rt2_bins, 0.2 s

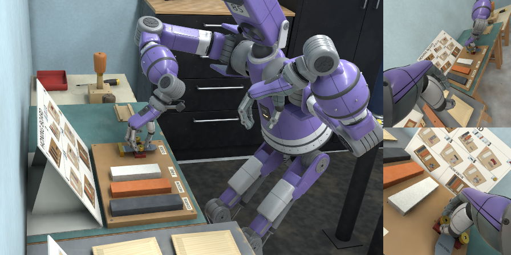R 506 -66 59, 0 1 -100, 99 -11 0, 18, tips 15 29 125, 24 62 125, 6 62 126, -10 43 57. L 421 382 341, 0 0 -100, -65 76 0, 30, tips 15 -24 124, 21 -69 126, 4 -69 125, -12 -70 122. Base. Camera 1142 1139 834, -51 -73 -45, -85 53 9

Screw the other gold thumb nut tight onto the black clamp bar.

0 128 128 128 127 128 48 247 128 128 128 128 128 128 128 128 128 128 128 128 128 128 128 128 128 128 175 128 128 128 128 128 128 128 128 128 128 128 128 128 128 128
